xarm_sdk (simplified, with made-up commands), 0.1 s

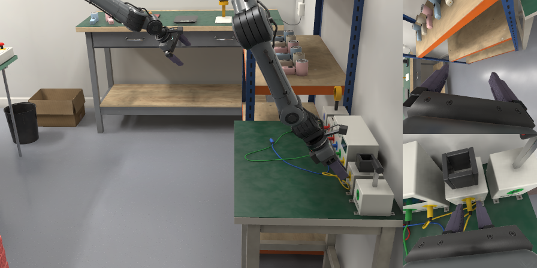R 203 -631 62, 47 -39 -79, -64 -77 0, 30. L 212 270 258, 71 0 -71, -66 -35 -66, 94. Base. Camera -935 -1465 833, 53 74 -42, 81 -59 -2
right.set_servo_cartesian([203.4, -631.1, 61.8, 180.0, -37.9, -39.5])
right.set_gripper_position(271)
left.set_servo_cartesian([212.3, 269.6, 257.5, -137.0, -14.5, -74.9])
left.set_gripper_position(850)
base.move(0.0, 0.0, 0.0)

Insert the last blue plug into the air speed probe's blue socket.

right.set_servo_cartesian([196.7, -617.3, 79.8, 180.0, -37.9, -37.5])
left.set_servo_cartesian([212.3, 269.4, 257.5, -137.0, -14.5, -74.9])
